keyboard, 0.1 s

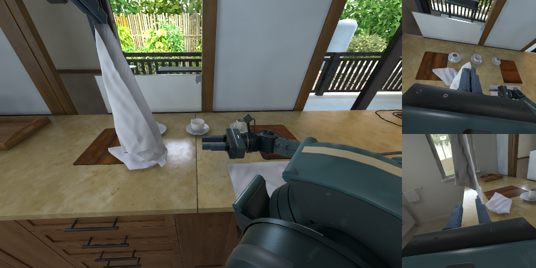R 15 310 412, -100 0 -1, -1 1 100, 30. L -216 -28 406, 9 57 81, 99 -1 -11, 2. Head -47 34. Camera 527, 0 55 83, 100 0 0

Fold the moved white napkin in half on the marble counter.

L> x2
